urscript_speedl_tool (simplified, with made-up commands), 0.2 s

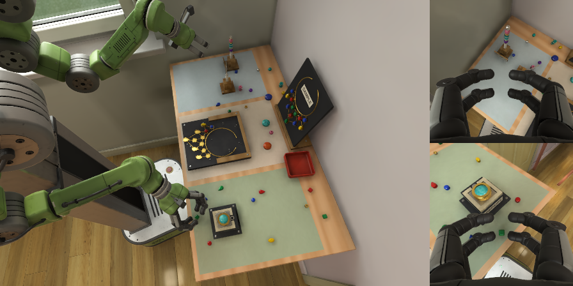R -118 763 118, 58 72 -39, -57 0 -83, 21, tips 18 -19 130, 18 18 130, -18 18 131, -18 -18 131. L -110 602 713, 42 82 40, 69 0 -73, 22, tips 18 19 130, 18 -19 131, -18 -19 131, -18 19 131. Base. Camera 804, -8 89 45, 100 8 0

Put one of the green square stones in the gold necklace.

right: speedl(in_tool([-0.021, -0.001, 0.025, 0.00, 0.00, 0.00]), a=5)
right: rq_move(215)
right: set_thumb([0.000, 0.004, -0.009])
right: set_index([0.000, -0.004, -0.005])
right: set_middle([0.000, -0.009, -0.005])
right: set_ring([0.000, 0.010, -0.005])
left: speedl(in_tool([0.000, 0.000, 0.000, 0.00, 0.00, 0.00]), a=5)
left: rq_move(211)
left: set_thumb([0.000, 0.000, 0.000])
left: set_index([0.000, 0.000, 0.000])
left: set_middle([0.000, 0.000, 0.000])
left: set_ring([0.000, 0.000, 0.000])
set_base([0.000, 0.000, 0.00])
